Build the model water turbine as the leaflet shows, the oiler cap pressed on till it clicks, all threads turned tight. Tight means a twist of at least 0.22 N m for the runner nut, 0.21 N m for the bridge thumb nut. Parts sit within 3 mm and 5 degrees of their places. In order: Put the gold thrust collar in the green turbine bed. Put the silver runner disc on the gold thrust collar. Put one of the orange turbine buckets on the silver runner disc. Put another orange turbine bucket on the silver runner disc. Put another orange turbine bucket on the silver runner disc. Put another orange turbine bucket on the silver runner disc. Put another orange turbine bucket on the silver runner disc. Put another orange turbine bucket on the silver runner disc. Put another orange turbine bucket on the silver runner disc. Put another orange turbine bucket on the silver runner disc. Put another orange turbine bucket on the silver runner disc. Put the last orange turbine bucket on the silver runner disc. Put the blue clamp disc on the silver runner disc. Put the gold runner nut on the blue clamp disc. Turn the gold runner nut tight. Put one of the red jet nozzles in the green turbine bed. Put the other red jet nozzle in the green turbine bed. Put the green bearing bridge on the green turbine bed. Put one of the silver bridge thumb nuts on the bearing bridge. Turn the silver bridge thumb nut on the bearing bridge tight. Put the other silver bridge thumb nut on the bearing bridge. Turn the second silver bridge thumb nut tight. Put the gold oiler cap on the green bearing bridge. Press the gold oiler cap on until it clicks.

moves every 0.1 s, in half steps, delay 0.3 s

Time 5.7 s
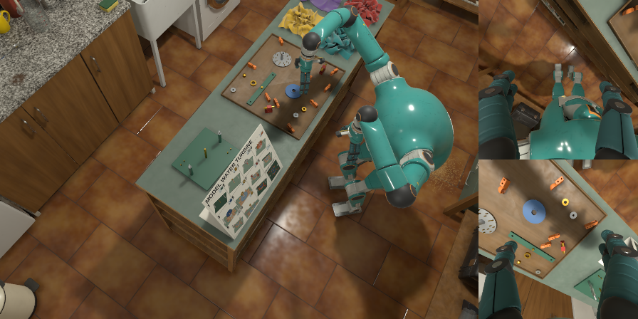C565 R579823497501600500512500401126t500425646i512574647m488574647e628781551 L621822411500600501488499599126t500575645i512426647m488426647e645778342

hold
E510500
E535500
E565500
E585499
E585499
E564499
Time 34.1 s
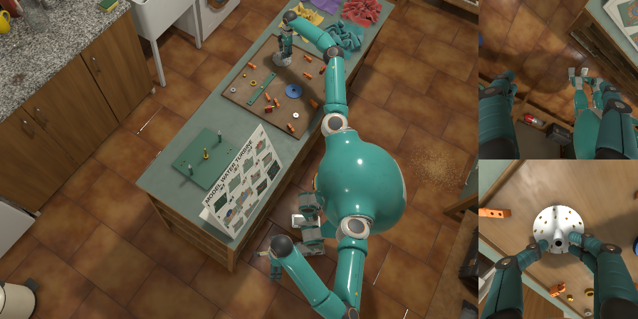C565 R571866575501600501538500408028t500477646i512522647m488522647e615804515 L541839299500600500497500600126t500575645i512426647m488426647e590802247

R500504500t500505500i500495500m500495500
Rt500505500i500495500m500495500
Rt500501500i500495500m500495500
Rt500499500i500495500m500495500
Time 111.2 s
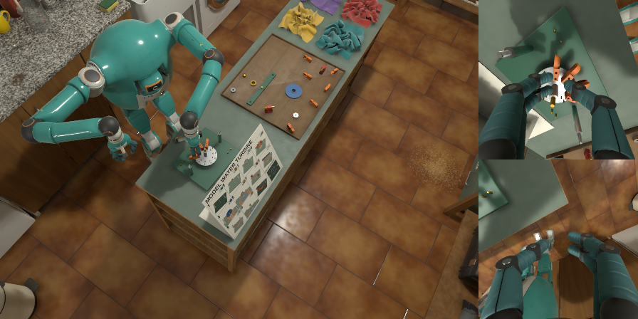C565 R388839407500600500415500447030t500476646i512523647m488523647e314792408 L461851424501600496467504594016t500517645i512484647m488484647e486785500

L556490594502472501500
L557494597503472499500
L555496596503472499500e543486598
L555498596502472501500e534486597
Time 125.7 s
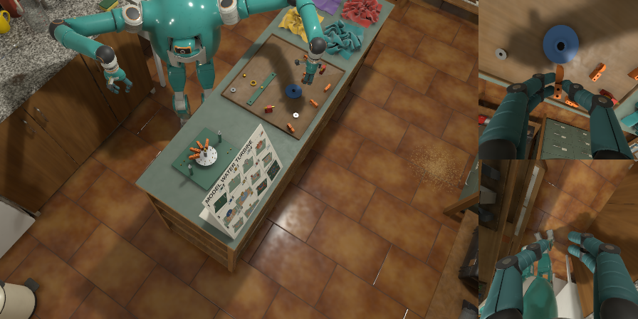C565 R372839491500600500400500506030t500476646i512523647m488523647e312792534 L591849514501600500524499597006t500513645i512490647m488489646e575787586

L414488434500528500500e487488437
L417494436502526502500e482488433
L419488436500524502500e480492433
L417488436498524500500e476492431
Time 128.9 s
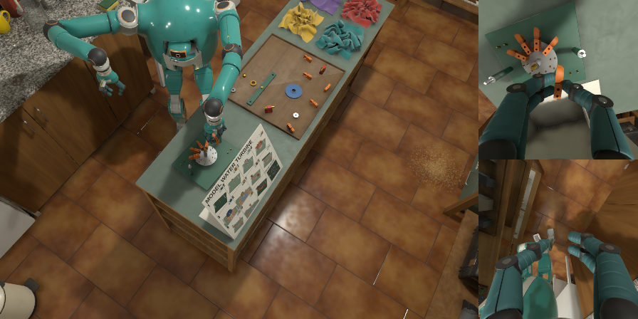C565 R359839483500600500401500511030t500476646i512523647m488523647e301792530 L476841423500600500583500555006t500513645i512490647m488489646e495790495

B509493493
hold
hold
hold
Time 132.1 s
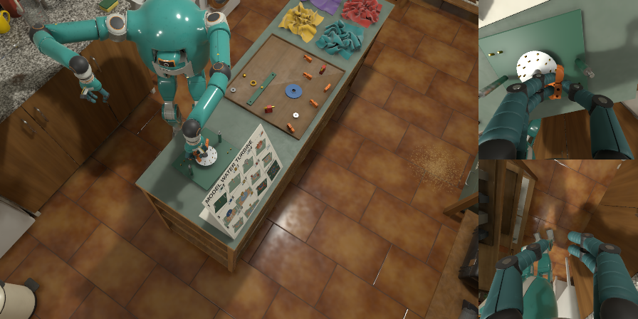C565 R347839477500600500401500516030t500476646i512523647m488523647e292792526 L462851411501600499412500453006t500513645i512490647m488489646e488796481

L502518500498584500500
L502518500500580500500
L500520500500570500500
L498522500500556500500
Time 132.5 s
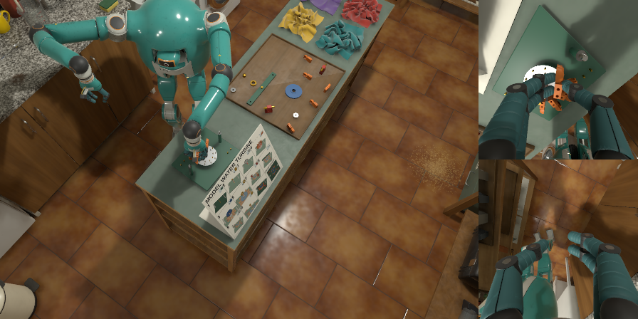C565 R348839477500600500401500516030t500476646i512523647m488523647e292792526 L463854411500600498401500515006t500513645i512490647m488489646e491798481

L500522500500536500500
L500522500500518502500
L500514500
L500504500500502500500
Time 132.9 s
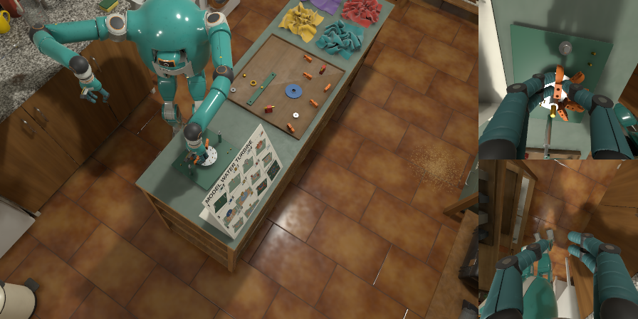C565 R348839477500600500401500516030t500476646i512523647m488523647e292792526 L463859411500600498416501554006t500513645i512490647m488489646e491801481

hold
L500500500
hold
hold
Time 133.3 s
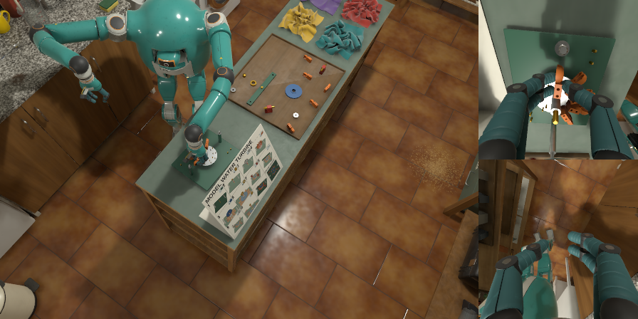C565 R348839477500600500401500516030t500476646i512523647m488523647e292792526 L463861411499600499418500557006t500513645i512490647m488489646e492802481

L498506502499502496500
L499510504497504494500
L499514504497504494500
L500516502
L498518500
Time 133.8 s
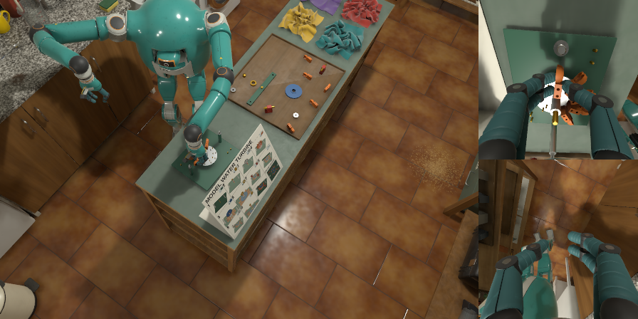C565 R347839477500600500401500516030t500476646i512523647m488523647e292792526 L462862412501600498419503559006t500513645i512490647m488489646e492802481

L500518498
L500512500
hold
hold
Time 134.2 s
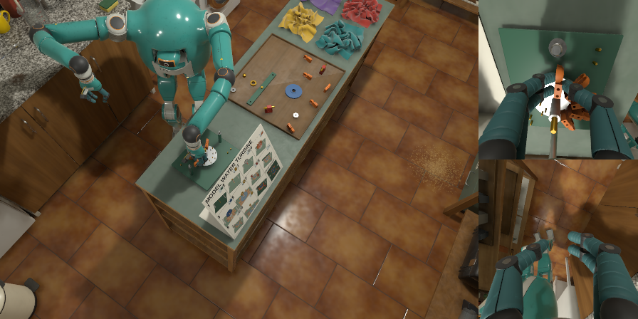C565 R348839477500600500401500516030t500476646i512523647m488523647e292792526 L462866412503600497419504559006t500513645i512490647m488489646e492804481

hold
hold
Lt500492497i500507497m500505498
L500498500t500499500i500501500m500501500
Lt500501500i500499500m500499500
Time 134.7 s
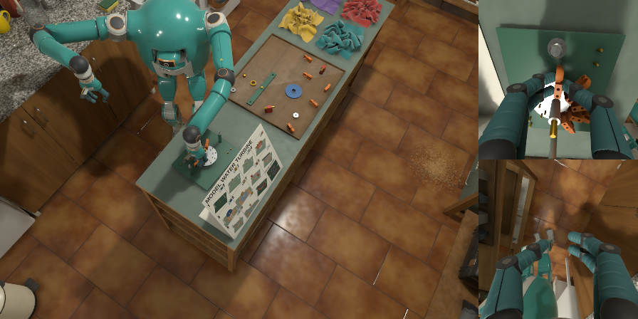C565 R348839477500600500401500516030t500476646i512523647m488523647e292792526 L462866412503600497419504559006t500513645i512490647m488489646e492804481

L500496500t500503500i500497500m500497500
L500488500
L500478500
L500474500i500497500
L500478500m500499500
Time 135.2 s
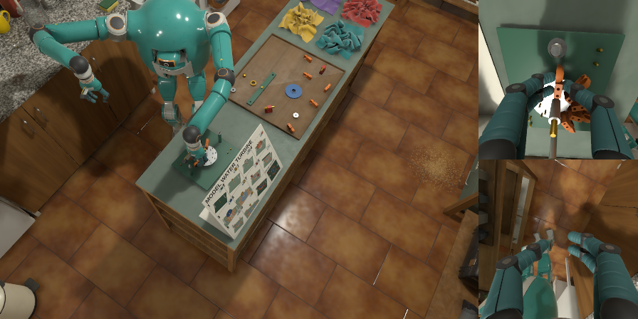C565 R348839477500600500401500516030t500476646i512523647m488523647e292792526 L462865412503600497419504559012t500516645i512488647m488486646e492803481

L500488500
hold
hold
L505480505500498500500t500504500i500496500m500496500
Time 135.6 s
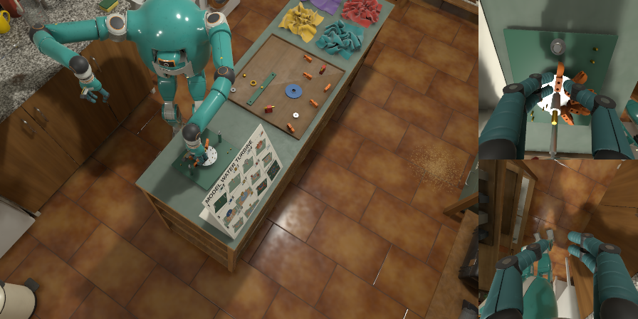C565 R348839477500600500401500516030t500476646i512523647m488523647e292792526 L462861412503600497419504559014t500517645i512485647m488485646e492801481

L512458514500496500500t500509500i500492500m500491500
L532446534500490500500i500492500m500492500
L551448557500484500500e594452530
L565458569500482500500e608458542
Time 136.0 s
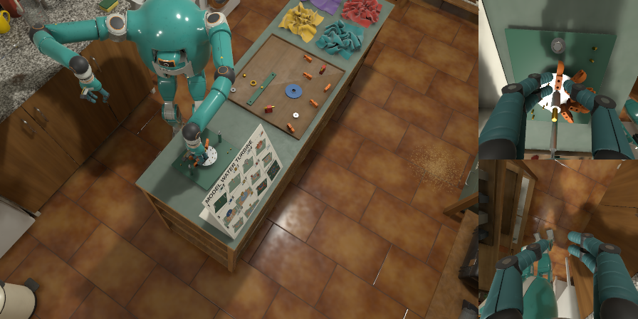C565 R347839477500600500401500516030t500476646i512523647m488523647e292792526 L463857413503600497419504558019t500519645i512483647m488483646e495798482

L570470574502480502500e603470549
L575478577502478502500e600478555
L577484577502476500500
L579492577502476500500
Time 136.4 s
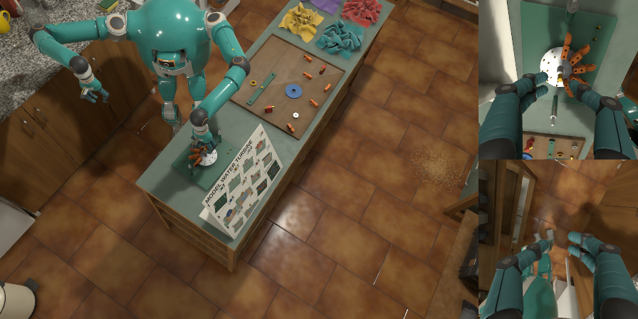C565 R348839477500600500401500516030t500476646i512523647m488523647e292792527 L474847425503600496413505548032t500525645i512476647m488476646e517790491

L582496574502476502500
L584504570502478502500
L585510566502478502500
L587514564502476502500
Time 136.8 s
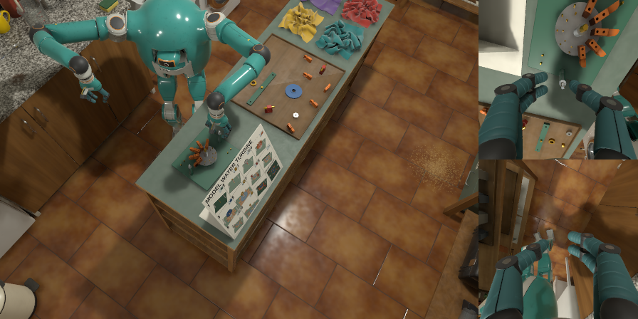C565 R347839477500600500401500516030t500476646i512523647m488523647e292792527 L491844442503600497405504532032t500525645i512476647m488476646e537787505

L586514562502476500500
L588516559502478500500
L590516557502478500500
L592514557502476502500
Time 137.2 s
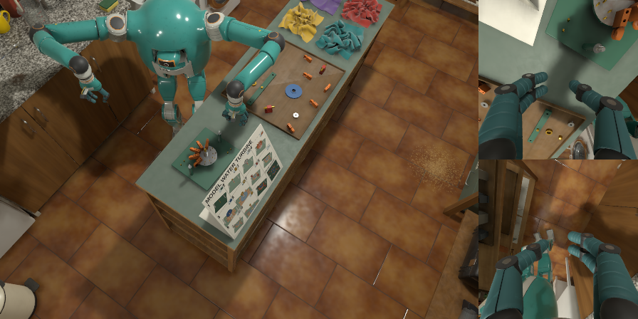C565 R348839477500600500401500516030t500476646i512523647m488523647e292792527 L510846457502600498401503515032t500525645i512476647m488476646e550787523

L591514555500476502500
L591514553500478500500
L593514550500478500500
L596514548500476500500
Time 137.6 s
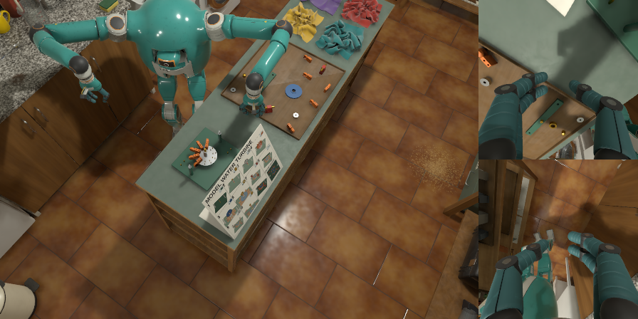C565 R348839477500600500401500516030t500476646i512523647m488523647e292792527 L530849470502600499400502497032t500525645i512476647m488476646e558787542

L596514544502476500500
L597516542500478500500
L599516541500478500500
L599514539500478500500
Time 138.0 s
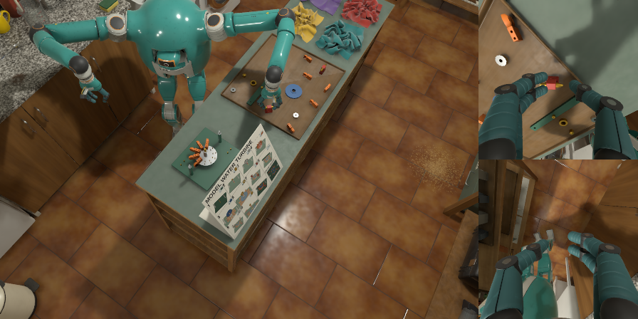C565 R348839477500600500401500516030t500476646i512523647m488523647e292792527 L551853481502600499402502479032t500525645i512476647m488476646e560786556

L599514535500478500500e501504520
L600516531500478500500e504510510
L602516529500478500500e502506498
L599516527500478500500
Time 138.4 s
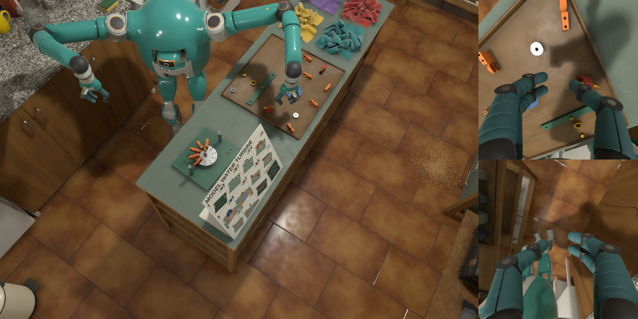C565 R347839477500600500401500516030t500476646i512523647m488523647e292792526 L573856490501600500407501463032t500525645i512476647m488476646e560786563

L595516526500478500500
L582514520500482498500
L566518518500486498500
L542520512500492498500
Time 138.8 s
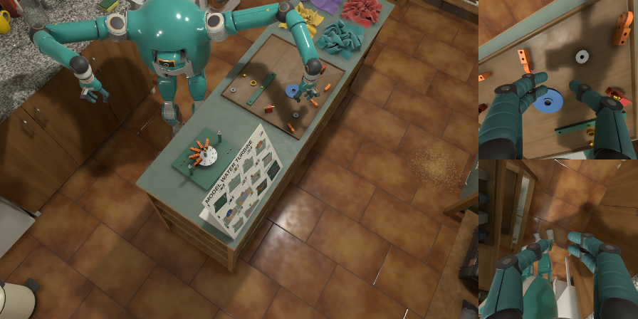C565 R348839477500600500401500516030t500476646i512523647m488523647e292792526 L595859497500600500415500448032t500525645i512476647m488476646e560787561

L521518507500496498500
L509512503
hold
hold
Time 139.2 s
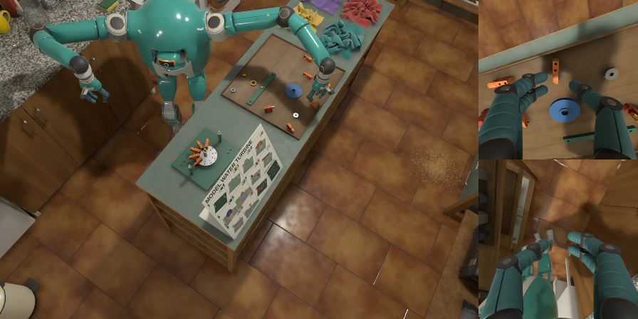C565 R348839477500600500401500516030t500476646i512523647m488523647e292792526 L608863500501600500420501440032t500525645i512476647m488476646e561789556

hold
hold
L500514498t500496500i500506499m500505500
L499528496
L500536498500500502500t500496500i500505500
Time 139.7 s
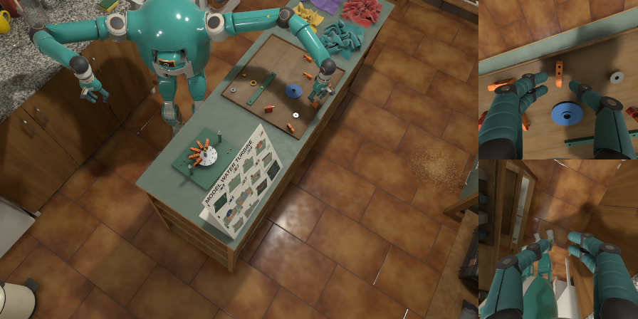C565 R348839477500600500401500516030t500476646i512523647m488523647e292792526 L608864501501600500420501440032t500525645i512476647m488476646e561789556

L500534498t500496500i500504500m500505500
L500526500t500496500i500504500m500505500
L500518500t500496500i500505500
Lt500496500i500505500m500505500
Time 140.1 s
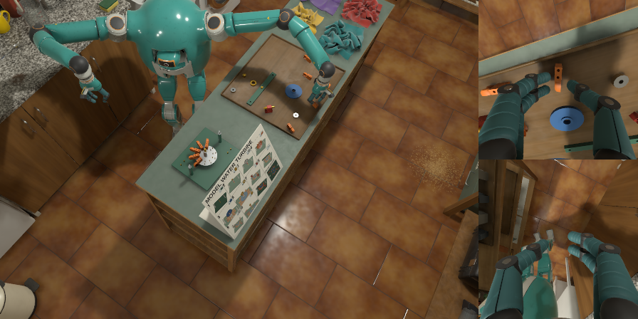C565 R348839477500600500401500516030t500476646i512523647m488523647e292792526 L608870500500600500420500440023t500521645i512481646m488480646e561790554

L500504500t500496500i500505500m500505500
Lt500496500i500505500m500505500
Lt500496500i500505500m500505500
Lt500499500i500501500m500501500
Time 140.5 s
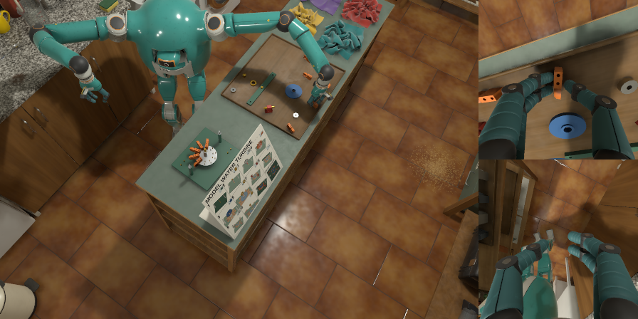C565 R348839477500600500401500516030t500476646i512523647m488523647e292792526 L608873500500600500420500440013t500516645i512486646m488486647e561791553

Lt500494497i500504498m500504498
L500498500t500488495i500509496m500509496
L498480498t500484493i500512495m500512495
L489458496500502500500t500486493m500511495
L460450488500510500500t500485493i500513494m500512495
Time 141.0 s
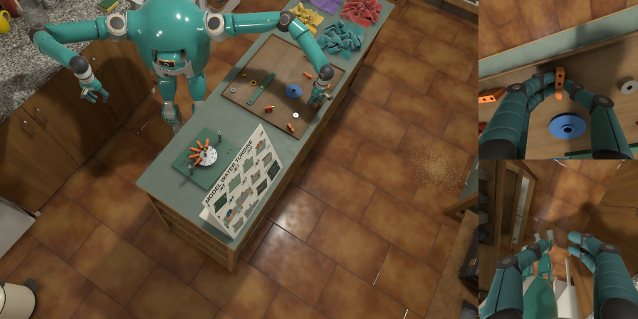C565 R347839477500600500401500516030t500476646i512523647m488523647e292792526 L608874500500600500420500440008t500514645i512489647m488489647e561791553

L428450479500520500500
L411462471500524500500t500486494
L402474467500526500500
L399480465500528500500
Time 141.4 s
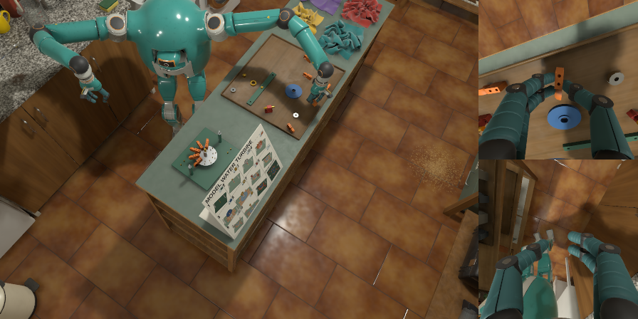C565 R348839477500600500401500516030t500476646i512523647m488523647e292792526 L600864497501600500416500447006t500513645i512489646m488489646e561788559

L401480465500528500500
L401482463500526500500
L401482461500526502500
L402482458500528502500
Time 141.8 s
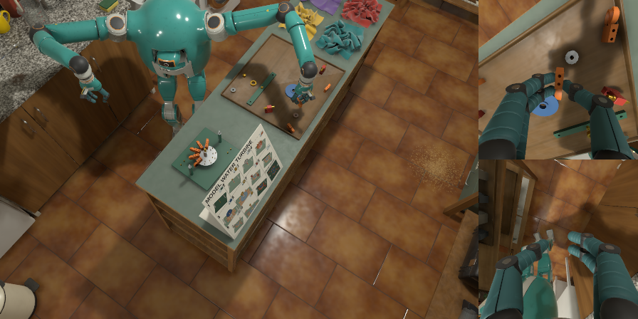C565 R348839477500600500401500516030t500476646i512523647m488523647e292792526 L581859490501600500407501463006t500513645i512489646m488490646e560786561

L402482456500528502500
L402482454500526500500
L406482454500526500500e491502443
L406482452500528500500e488498435
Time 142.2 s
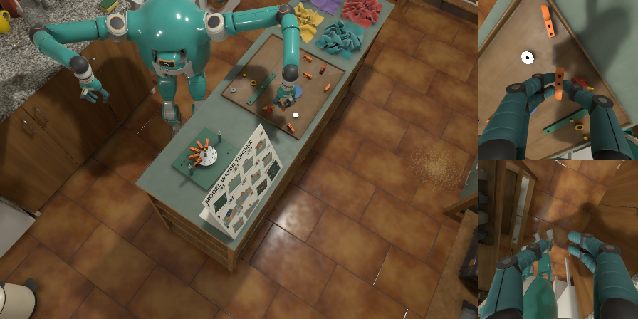C565 R348839477500600500401500516030t500476646i512523647m488523647e292792526 L559855481501600499402501483006t500513645i512489646m488490646e560787554

L405480450500528500500e483498430
L405484450500528502500e478500424
L407480448500528502500e472498421
L409480445500528500500
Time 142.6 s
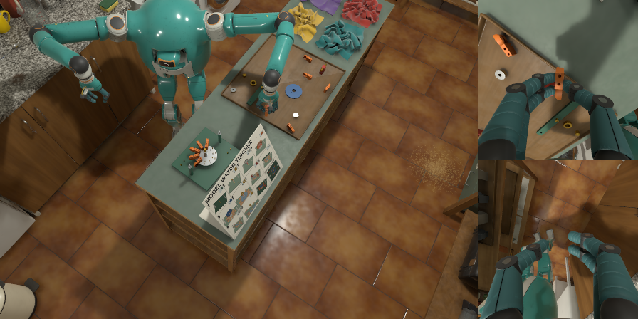C565 R348839477500600500401500516030t500476646i512523647m488523647e292792526 L538851471501600499400502503006t500513645i512489646m488490646e558787541

L410482443500526500500
L410482443500526500500
L410482443498528500500
L410482441498528500500
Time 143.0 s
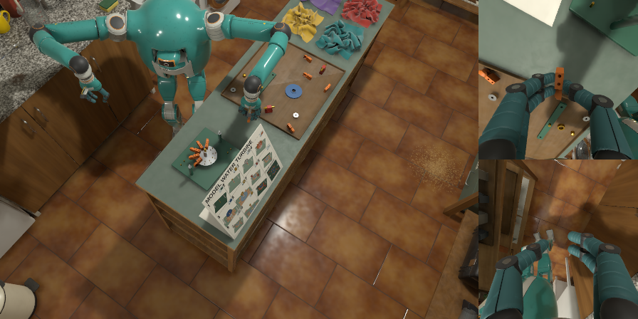C565 R348839477500600500401500516030t500476646i512523647m488523647e292792526 L517847459501600499403501524006t500513645i512490646m488490646e550787523

L412484439500528500500e432494428
L411486435500528500500
L418498438498526500500
L436534451498520500500
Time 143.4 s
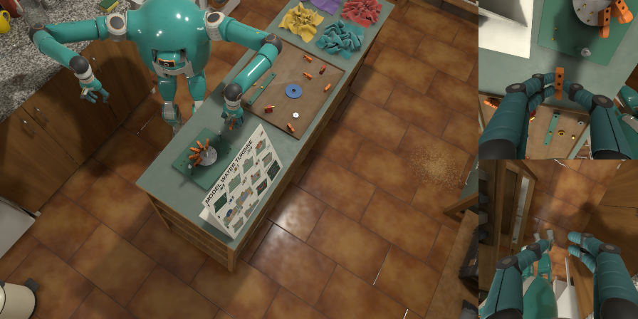C565 R348839477500600500401500516030t500476646i512523647m488523647e293792526 L497843446501600499410501544006t500513645i512490646m488490646e537786506

L456566466498514500500
L479576479
L491568491498504502500
L498550498
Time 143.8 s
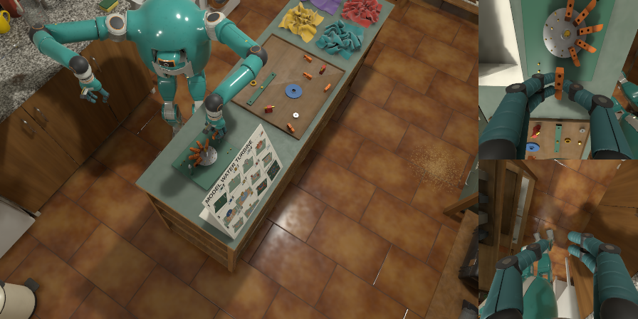C565 R347839477500600500401500516030t500476646i512523647m488523647e292792526 L481847434501600499419501559006t500513645i512490646m488490646e524791494

L500532500500500500500
L500516500
hold
L500500500
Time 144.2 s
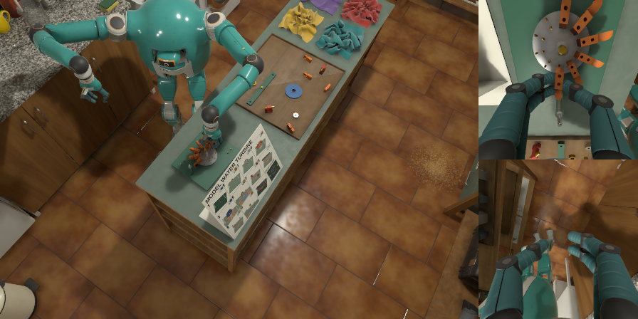C565 R348839477500600500401500516030t500476646i512523647m488523647e292792526 L479860432500600498421501561006t500513645i512490646m488490646e523796493

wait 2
L500504500498502498500
L500510498497504496500
L500514498
L498516500500502498500
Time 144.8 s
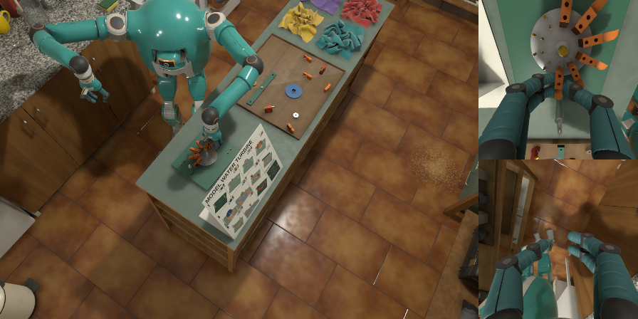C565 R348839477500600500401500516030t500476646i512523647m488523647e292792526 L479861432500600498421501561006t500513645i512490646m488490646e523796492

L500518500
L500518500
L500512500
hold
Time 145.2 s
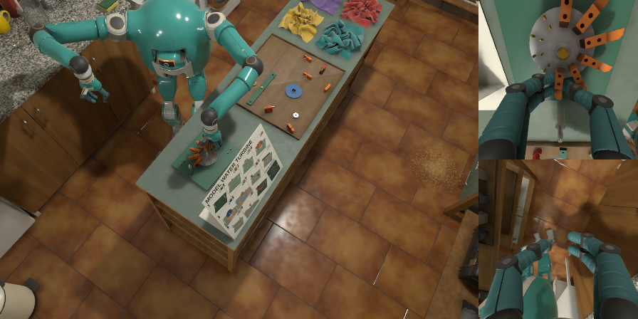C565 R348839477500600500401500516030t500476646i512523647m488523647e292792526 L479864431502600497422503563006t500513645i512489646m488490646e523798492

hold
hold
hold
Lt500493498i500506498m500506498
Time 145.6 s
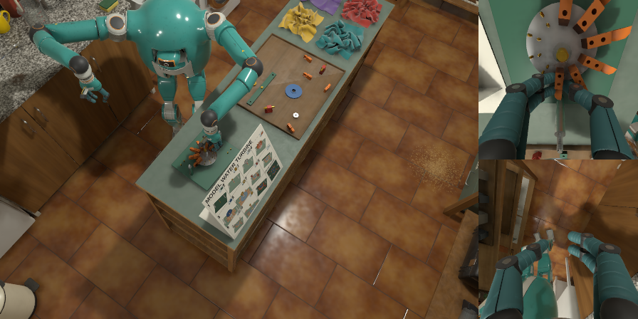C565 R348839477500600500401500516030t500476646i512523647m488523647e292792526 L479866431502600497422504563006t500513645i512490646m488490646e523799492

L500498500t500499500i500501500m500501500
Lt500501500i500498500m500498500
L500496500t500502500i500497500m500497500
L500488500t500502499
L500478500e498482502
L500476500i500498500m500498500
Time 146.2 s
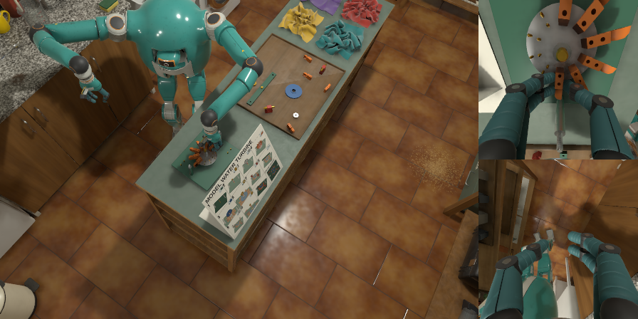C565 R348839477500600500401500516030t500476646i512523647m488523647e292792526 L479866432502600497422503563010t500515645i512488647m488488647e523798492

L500480500m500498500
L500488500t500500501i500498500
hold
Lt500501501
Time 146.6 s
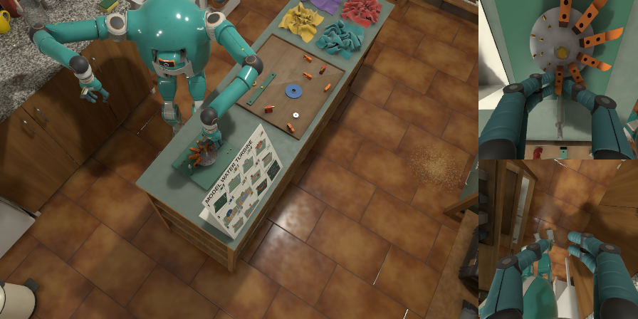C565 R347839477500600500401500516030t500476646i512523647m488523647e292792527 L479862432502600497422504563013t500516645i512486647m488486647e523795492

hold
L500496500t500504500i500496500m500496500
L505478505500496500500t500508500i500492500m500491500
L512456510500492500500m500492500
L530438526500480500500
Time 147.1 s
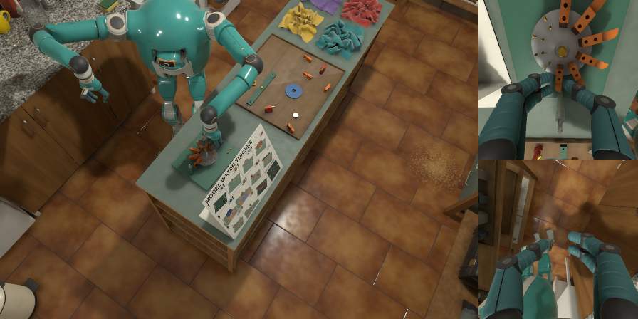C565 R348839477500600500401500516030t500476646i512523647m488523647e292792526 L479861431502600497422503563016t500517646i512484647m488484647e523795492

L551432543500466500500
L568446558500456500500
L577470565502450502500
L583492568502446502500
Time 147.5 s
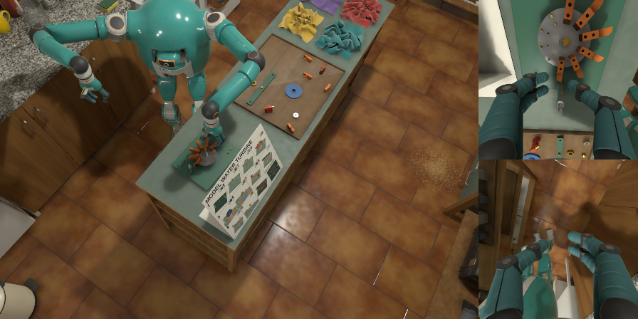C565 R347839477500600500401500516030t500476646i512523647m488523647e292792527 L484850436503600497416504554031t500525646i512477647m488476647e529789498

L587504567502444500500
L587512567502446500500
L587512565500446502500
L589512565500444502500
